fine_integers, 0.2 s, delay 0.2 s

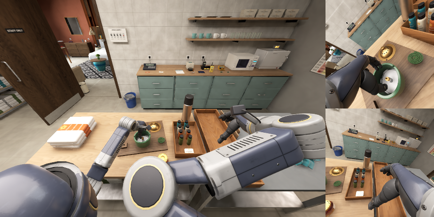R 483 -87 1281, 18 37 -91, 98 -6 17, 96, tips 15 -12 123, 21 106 124, 4 106 125, -13 107 122, -28 104 102. L 536 342 1008, 1 1 -100, -98 -17 -1, 52, tips 15 -14 125, 24 -81 126, 6 -81 125, -10 -41 64, -22 -39 58. Base. Camera 115 33 1613, 75 28 -61, 35 -94 0
48297,-8663,128063,-21037,-20548,-5870,9600,1493,-1202,12307,2112,10564,12424,394,10632,12533,-1255,10667,12163,-2816,10435,10223,53614,34236,100829,-23994,20126,-11,5205,1469,-1362,12479,2386,-8071,12575,623,-8063,12546,-997,-4067,6439,-2190,-3940,5751,0,0,0

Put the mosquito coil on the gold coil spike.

48311,-8704,128054,-21030,-20546,-5882,9600,1492,-1200,12307,2113,10562,12425,393,10631,12533,-1256,10666,12164,-2816,10434,10224,55880,27906,102591,-24642,19177,-166,6438,1461,-692,12461,2396,-8651,12561,641,-8614,12516,-999,-4067,6502,-2071,-3938,5899,-3,-19,-2
